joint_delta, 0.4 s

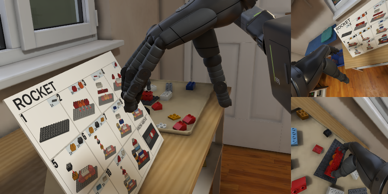R joints -31 128 28 107 75 -47 75, 553 -344 60, -8 3 -100, 95 -30 -9, 81, tips 15 -2 124, 23 95 125, 5 93 123, -10 40 66, -21 39 60. L joints 122 90 -65 115 93 -97 26, 396 424 280, 0 0 -100, -100 0 0, 96, tips 15 12 123, 21 -106 124, 4 -106 125, -13 -107 122, -28 -104 102. Torso joints 139. Base. Camera 400 789 406, 10 -94 -32, -99 -10 -3

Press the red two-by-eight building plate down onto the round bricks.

R494500495495520504485502t500500500i500500501m502504504r500500500l500500500 L502495502498499496502500 T498 B500500500
